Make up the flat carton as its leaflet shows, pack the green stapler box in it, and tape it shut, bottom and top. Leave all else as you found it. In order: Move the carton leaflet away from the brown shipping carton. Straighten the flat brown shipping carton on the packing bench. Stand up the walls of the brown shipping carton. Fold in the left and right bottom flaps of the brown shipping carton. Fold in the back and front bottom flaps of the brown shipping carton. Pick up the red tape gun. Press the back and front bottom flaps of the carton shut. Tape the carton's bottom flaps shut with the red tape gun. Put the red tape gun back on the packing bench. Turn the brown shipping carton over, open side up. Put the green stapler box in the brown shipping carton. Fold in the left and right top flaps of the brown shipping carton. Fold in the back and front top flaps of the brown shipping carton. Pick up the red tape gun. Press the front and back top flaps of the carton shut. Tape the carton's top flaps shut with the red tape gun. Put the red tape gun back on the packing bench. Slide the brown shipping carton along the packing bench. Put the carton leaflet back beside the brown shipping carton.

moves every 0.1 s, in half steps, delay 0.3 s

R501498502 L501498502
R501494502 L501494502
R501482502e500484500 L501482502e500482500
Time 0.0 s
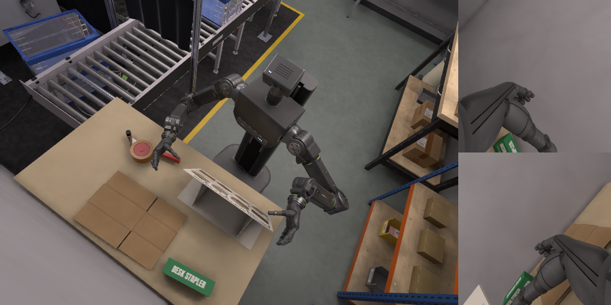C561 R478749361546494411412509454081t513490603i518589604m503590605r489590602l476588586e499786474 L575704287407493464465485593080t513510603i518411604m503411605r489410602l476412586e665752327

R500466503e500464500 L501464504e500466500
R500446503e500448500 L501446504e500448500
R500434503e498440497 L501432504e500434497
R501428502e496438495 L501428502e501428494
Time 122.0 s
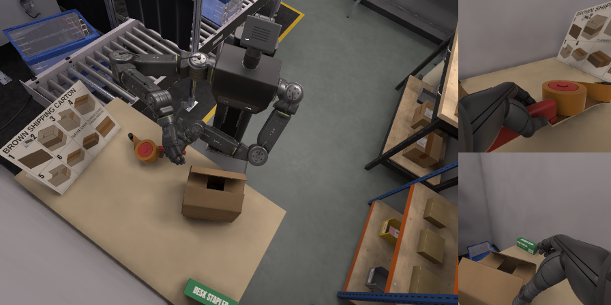C561 R491713359559578479484486402081t512489603i518590604m503589605r490590602l477587586e428702455 L478773391459588523553503585014t518474604i516446606m502450605r490453601l477450591e580742372

R342498569502520501500 L485350446459550483500t496461477i500528486r501505498e483330471
R346498568502520500500 L479354437457546486500
R353498566500520500500e528502574 L475356432456542486500e488344503
R365496561500518502500 L475360430454540488500e487358513
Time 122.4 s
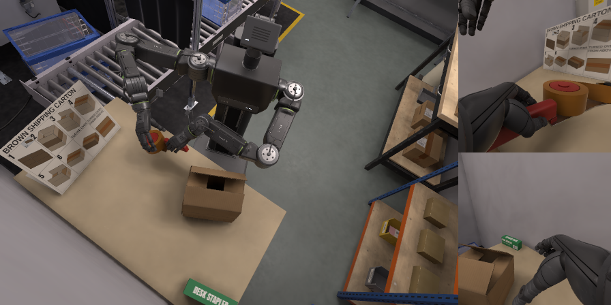C561 R465713369556578473473486405081t512489603i518590604m503589605r490590602l477587586e431699477 L480751386476596515578510562014t517475604i516446606m502450605r489453602l477451591e579713361

R390496549500514502500 L476360427454538488500t496461477e487372522
R421498538500510502500 L478362427452536489500e487384530
R454498521 L480362427450536487500e484398535
R482498510 L486364425447536486500e482412537
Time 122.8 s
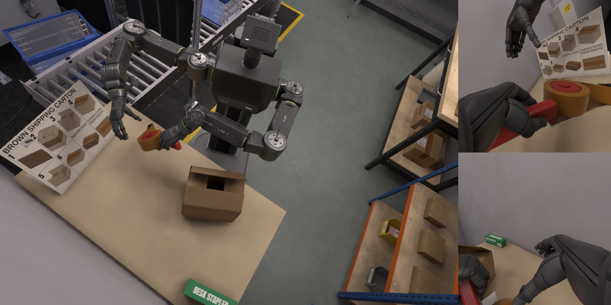C561 R441713379553578467463487408081t512489603i518590604m503589605r490590602l477587586e435700488 L477730374487599495591514539014t516475604i517446606m502450605r490453602l477451591e576691363

R513500501500500500500 L492366426447534486500t498459477i499525487e483422539
R542502494500496500500 L498368422447534484500e485430541
R583506486500490500500 L506370421447534484500e484440537
R618510478500486500500 L511372417446532482500i498522489r501508496
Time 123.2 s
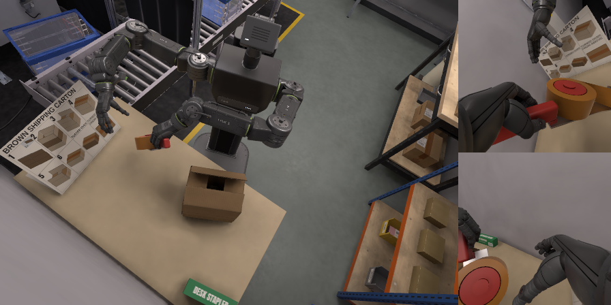C561 R433713382552578466460487409081t512489603i518590604m503589605r490590602l477587586e435700490 L473709361492595471598513516015t513477604i517448605m502449605r490451603l477451591e574675368

R649514470500480500500 L517380418446530482500
R665516467500478500500 L522390419451528483500
R673516467500476500500 L521412433459522485500
R677516466500476500500 L517434451469516489500
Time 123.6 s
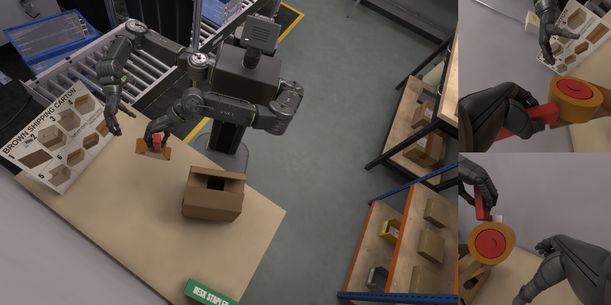C561 R446714380554578468465487407081t512489603i518590604m503589605r490590602l477587586e434699488 L473688347494584446600504495015t510478604i518450605m502449605r489450603l476449591e572667374

R679516467500476498500 L512460472480510494500
R679516465500476498500 Lt503457476r501508497
R674516460498478499500
R667514452498478499500
